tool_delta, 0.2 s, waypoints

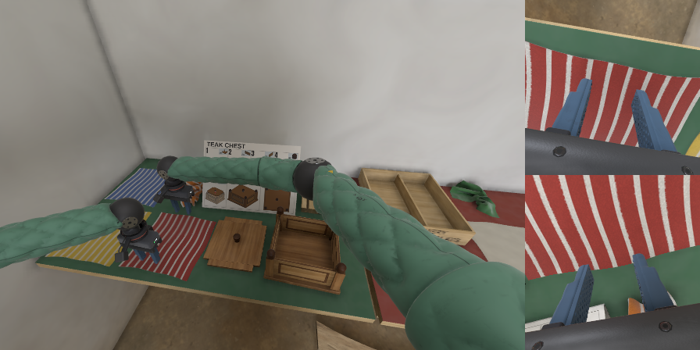R -322 657 634, 0 100 0, -98 0 21, 42. L -370 657 418, 0 100 0, -98 0 22, 42. Camera 723, 0 60 80, 100 -1 0

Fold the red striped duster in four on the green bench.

R498503504500499500500 L500502503500500500500
